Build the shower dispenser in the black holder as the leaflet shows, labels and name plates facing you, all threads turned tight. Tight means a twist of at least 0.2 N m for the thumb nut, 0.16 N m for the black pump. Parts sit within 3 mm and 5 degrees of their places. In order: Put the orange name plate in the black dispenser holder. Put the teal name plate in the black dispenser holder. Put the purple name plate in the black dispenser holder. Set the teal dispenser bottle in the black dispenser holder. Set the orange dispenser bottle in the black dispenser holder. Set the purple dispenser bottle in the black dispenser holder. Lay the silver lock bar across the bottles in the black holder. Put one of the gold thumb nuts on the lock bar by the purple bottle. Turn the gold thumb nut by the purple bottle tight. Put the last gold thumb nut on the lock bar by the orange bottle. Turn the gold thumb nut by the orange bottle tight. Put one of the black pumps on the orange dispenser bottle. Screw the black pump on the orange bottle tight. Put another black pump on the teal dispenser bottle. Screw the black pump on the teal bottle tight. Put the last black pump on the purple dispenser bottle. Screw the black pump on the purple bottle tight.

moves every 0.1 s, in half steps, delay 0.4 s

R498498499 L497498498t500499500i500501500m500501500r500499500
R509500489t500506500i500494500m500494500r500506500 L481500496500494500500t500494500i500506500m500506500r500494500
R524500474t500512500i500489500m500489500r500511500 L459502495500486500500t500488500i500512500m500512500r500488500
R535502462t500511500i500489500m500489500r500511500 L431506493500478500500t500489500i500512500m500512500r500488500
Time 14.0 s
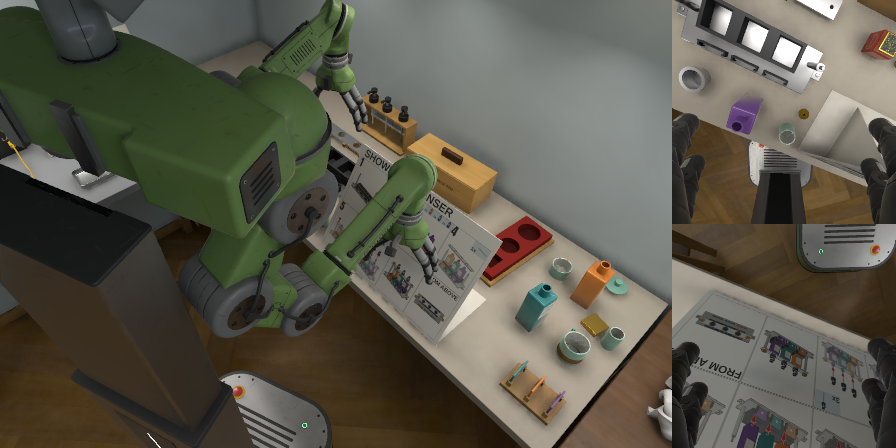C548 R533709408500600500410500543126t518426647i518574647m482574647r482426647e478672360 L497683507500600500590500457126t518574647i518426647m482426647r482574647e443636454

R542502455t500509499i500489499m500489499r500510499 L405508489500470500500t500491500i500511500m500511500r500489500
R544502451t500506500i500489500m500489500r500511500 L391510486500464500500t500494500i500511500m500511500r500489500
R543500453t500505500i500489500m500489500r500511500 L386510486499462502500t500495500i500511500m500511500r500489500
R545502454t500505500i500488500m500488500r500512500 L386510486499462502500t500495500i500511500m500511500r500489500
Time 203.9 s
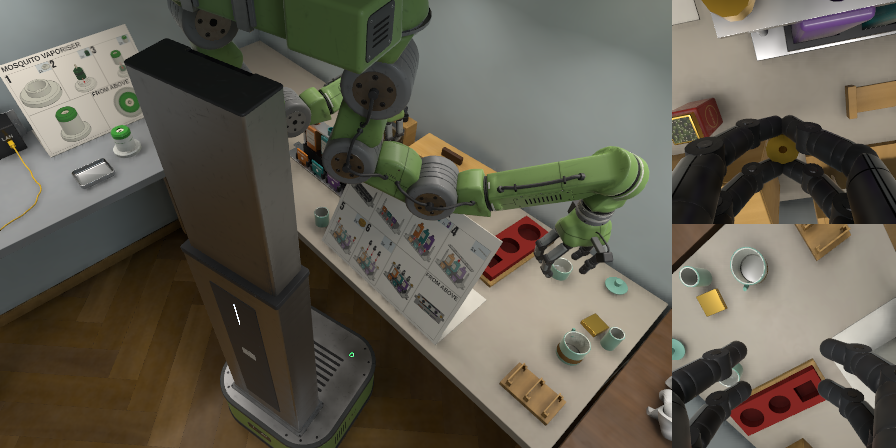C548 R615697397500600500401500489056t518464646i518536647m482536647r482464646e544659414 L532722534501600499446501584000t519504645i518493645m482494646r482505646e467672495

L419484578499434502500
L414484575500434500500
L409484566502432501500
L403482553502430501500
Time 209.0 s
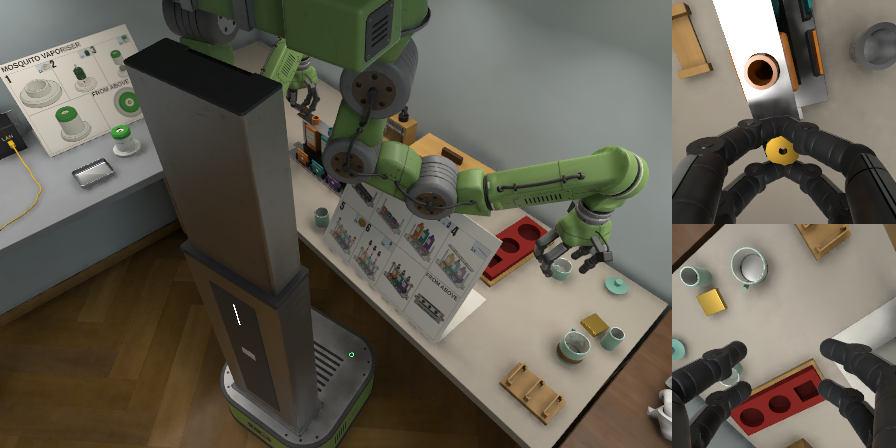C548 R615697398500600500401500489056t518464646i518536647m482536647r482464646e544659414 L472718564500600500406500466000t519501644i518494645m482497644r482504645e442678496

L498502495500606500500
L497500497500606500500r500481490
L497500497500604500500
L495502496500604500500
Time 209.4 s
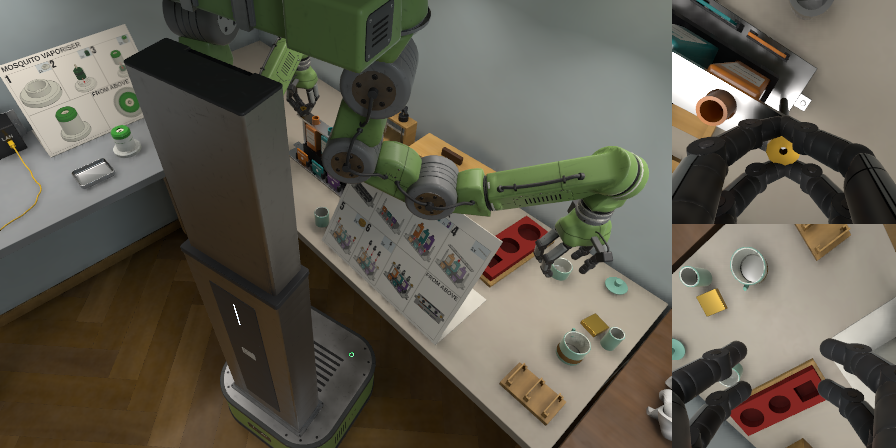C548 R615697398500600500401500489056t518464646i518536647m482536647r482464646e544659414 L472718564500600500409500542000t519501645i518495645m482498644r482504646e442676495

L495502496500606500500
L497502497500606500500
L497500497500606500500
L497500497500604500500
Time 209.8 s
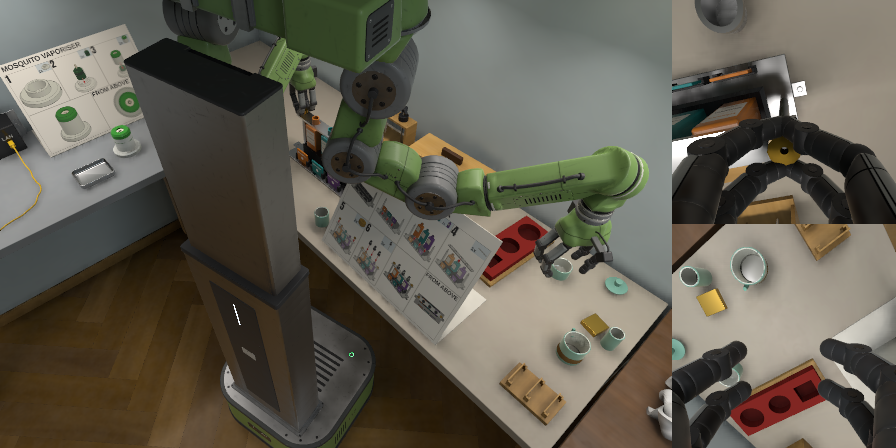C548 R615697398500600500401500489056t518464646i518536647m482536647r482464646e544659414 L472718564500600500463500593000t519502645i518495644m482498644r482505646e442674495

L497502497500606500500
L496500499500606500500
L497500497500604500500
L497500497500604500500
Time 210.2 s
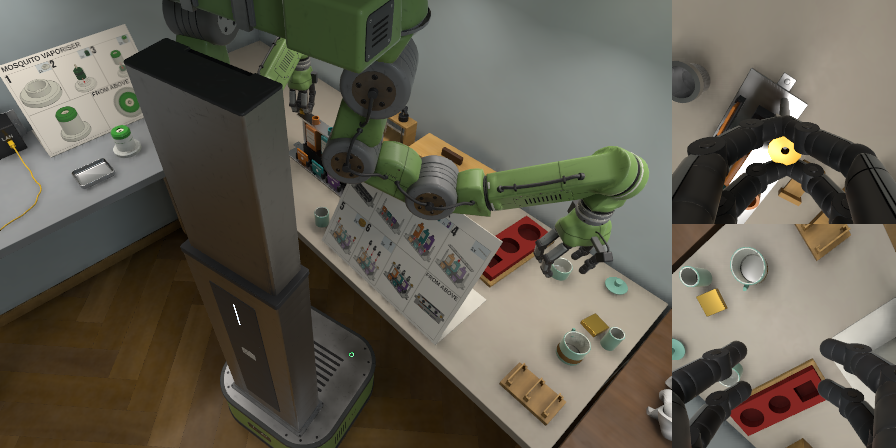C548 R615697398500600500401500489056t518464646i518536647m482536647r482464646e544659414 L472718563500600500539500592000t519502645i518495644m482498644r482505647e441671494

L497500497500604500500
L497500497500606500500
L497500497500606500500
Re500502500 L497500497498604499500e499478497
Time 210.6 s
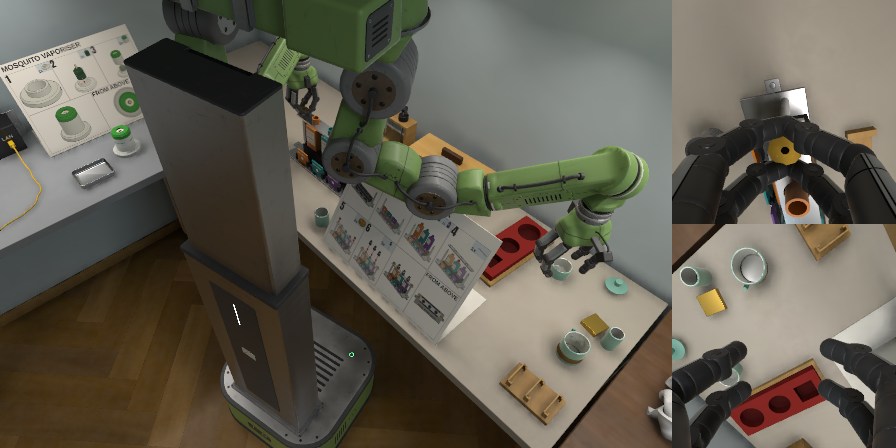C548 R615697398500600500401500489056t518464646i518536647m482536647r482464646e544659414 L472718563500600500592500539000t519501645i518496644m482498644r482506647e441668494

L497500497498604499500
L497500497501598498500
L497500497501562498500
L497500497500524500500
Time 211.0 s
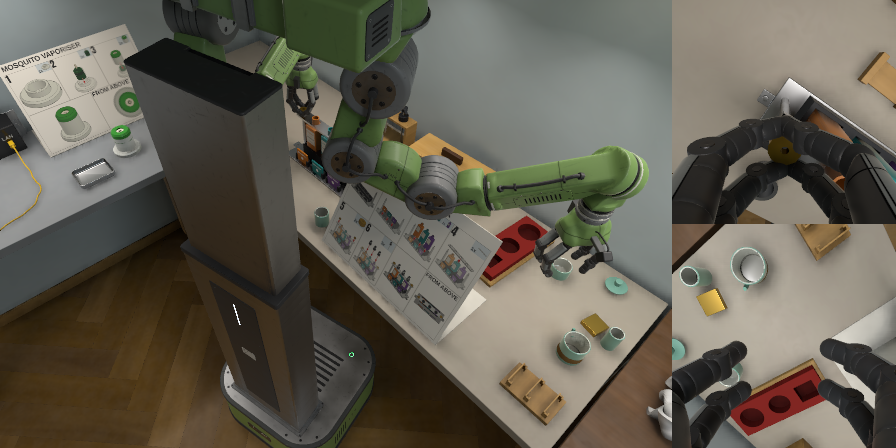C548 R615697398500600500401500489056t518464646i518536647m482536647r482464646e544659414 L472718564499600500593501463000t519501645i518495644m482498644r482505647e441665493

hold
hold
L497500497500502500500i500516492
L497500497500506500500t499498498i500510495m500507496r500488493
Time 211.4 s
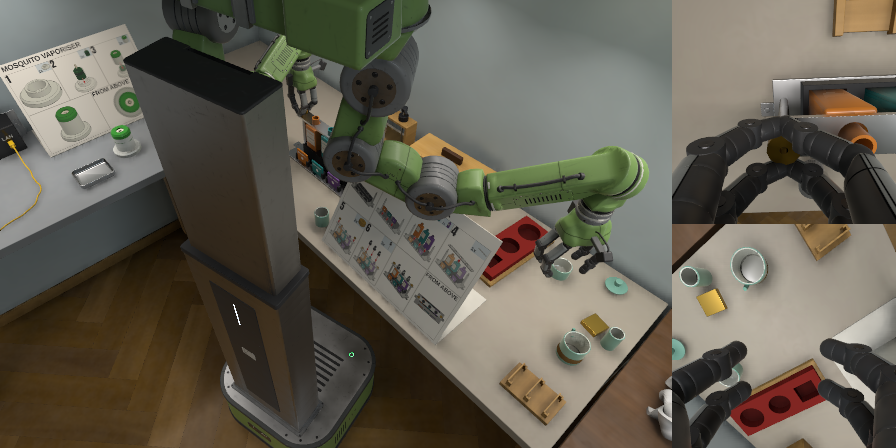C548 R615697398500600500401500489056t518464646i518536647m482536647r482464646e544659414 L472718563500600500559500419000t519500644i518494645m482498644r482505647e441662493

L497500497500506500500t499509501i500497500m500494501r500503498
L497500497500504500500t499517502i500488502m500485502r500513500
Lt499519503i500485503m500483503r500516502
L496500499500496500500t499516502i500485503m500482503r500516502
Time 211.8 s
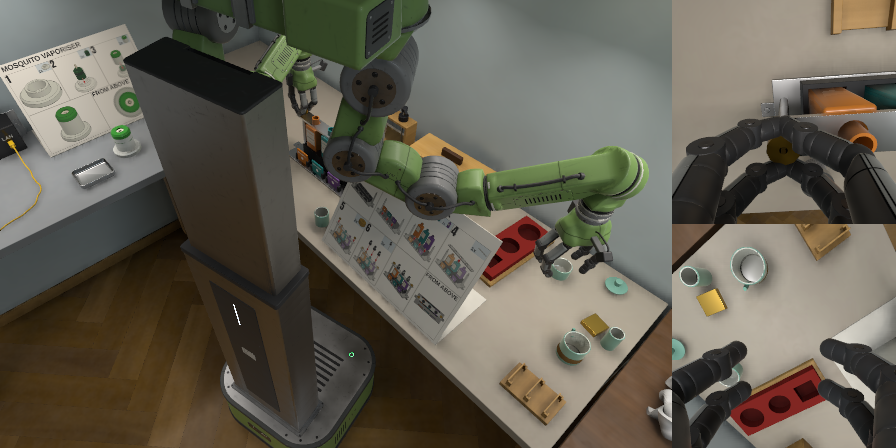C548 R615697398500600500401500489056t518464646i518536647m482536647r482464646e544659414 L472718563500600500557500418000t519500644i518494645m482498644r482505647e441662493

L496498500500488500500t500506500i500489501m500491501r500507500
L497498501500478500500t501500500i500497500m500498500r500501500
L497500501500460500500t500498500i500501500
L498500499500440500500t500498500i500503500m500502500
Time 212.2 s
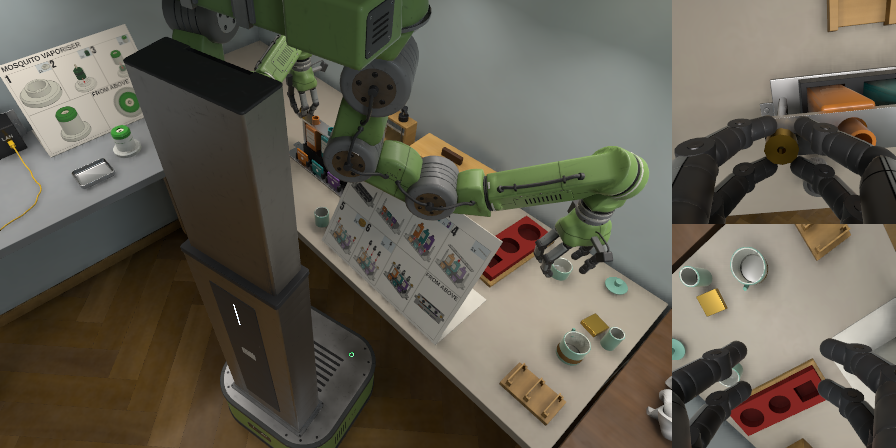C548 R615697397500600500401500489056t518464646i518536647m482536647r482464646e544659414 L472718563500600500555500417018t518517646i518484646m482485646r482516647e441662493

L496500499500416500500
L498498499501398498500
L498498499500390500500
L498498499500390500500
